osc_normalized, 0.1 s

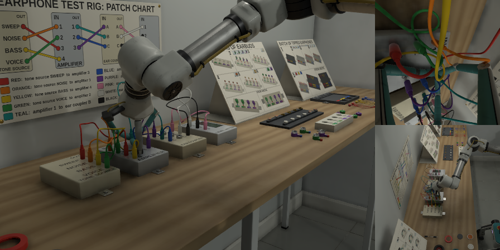R 781 -113 27, 52 -32 -79, 67 -42 61, 6, tips 0 -12 162, 7 4 165, -7 5 165. Base. Camera 66 516 318, 62 -75 -25, -77 -64 0

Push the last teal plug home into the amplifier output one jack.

[0.001, 0.000, -0.004, 0.000, 0.000, 0.000, 1.00, 0.000, 0.000, 0.000, 0.000, 0.000, 0.000, 0.000, 0.000, 0.000, 0.000, 0.000, 0.000]
